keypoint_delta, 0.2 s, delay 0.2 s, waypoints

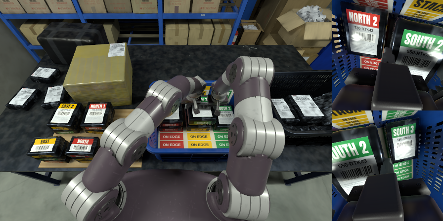R 279 712 514, 18 96 20, 98 -18 0, 0. L 119 709 521, -7 98 20, 100 8 -1, 0. Base. Head 0 55. Camera 898, 0 82 57, 100 0 0

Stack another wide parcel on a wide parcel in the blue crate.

R497500498498500502498500503 L506497500503499502503500502 B501409501
